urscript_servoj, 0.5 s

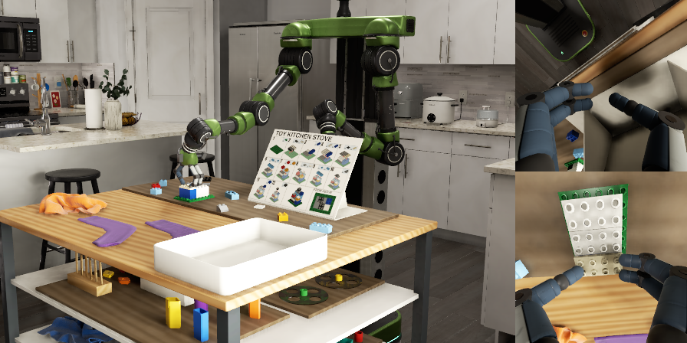R joints -8 49 40 140 94 96, 726 -205 932, 0 0 -100, -1 100 0, 44, tips 0 -31 128, 12 30 130, -12 30 130. L joints -26 -14 142 138 110 55, 340 170 994, 0 0 -100, 64 76 0, 20, tips 0 19 129, 12 -18 131, -12 -18 131. Torso joints 670. Base. Camera 2232 1605 1410, -71 -68 -18, -69 72 0
servoj([-0.1317, 0.8628, 0.6962, 2.4477, 1.6412, 1.6764]) # right
rq_move(166) # right
set_thumb([0.000, -0.031, 0.128]) # right
set_index([0.012, 0.030, 0.130]) # right
set_middle([-0.012, 0.030, 0.130]) # right
servoj([-0.4554, -0.2467, 2.4736, 2.4163, 1.9211, 0.9609]) # left
rq_move(215) # left
set_thumb([0.000, 0.019, 0.129]) # left
set_index([0.012, -0.018, 0.131]) # left
set_middle([-0.012, -0.018, 0.131]) # left
set_torso([0.670])
set_base([0.000, 0.000, 0.0000])

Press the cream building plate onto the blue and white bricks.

servoj([-0.1298, 0.8618, 0.7146, 2.4547, 1.6604, 1.6578]) # right
rq_move(160) # right
set_thumb([0.000, -0.033, 0.131]) # right
set_index([0.012, 0.032, 0.132]) # right
set_middle([-0.012, 0.032, 0.132]) # right
servoj([-0.4561, -0.2448, 2.4773, 2.4147, 1.9255, 0.9576]) # left
set_index([0.012, -0.019, 0.131]) # left
set_torso([0.669])
set_base([0.000, 0.000, -0.0002])
